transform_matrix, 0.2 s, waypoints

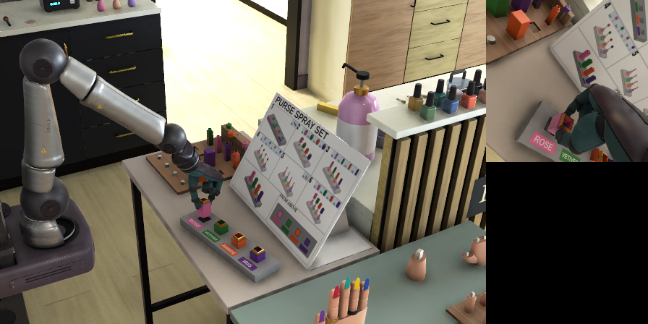R 457 -60 75, -10 -17 -98, 97 22 -14, 12, tips 15 28 124, 15 64 125, 7 45 62, -10 43 55, -22 42 51. Base. Camera -84 -1344 1033, 39 76 -51, 89 -45 1
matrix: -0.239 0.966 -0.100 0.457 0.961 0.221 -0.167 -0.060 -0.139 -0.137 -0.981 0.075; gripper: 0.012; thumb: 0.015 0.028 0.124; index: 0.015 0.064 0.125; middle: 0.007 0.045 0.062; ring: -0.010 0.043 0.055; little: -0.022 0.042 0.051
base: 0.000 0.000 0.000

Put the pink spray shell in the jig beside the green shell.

matrix: -0.241 0.964 -0.113 0.457 0.961 0.220 -0.169 -0.061 -0.138 -0.150 -0.979 0.069; gripper: 0.000; thumb: 0.017 0.048 0.118; index: 0.018 0.045 0.118; ring: -0.010 0.044 0.055; little: -0.022 0.042 0.050
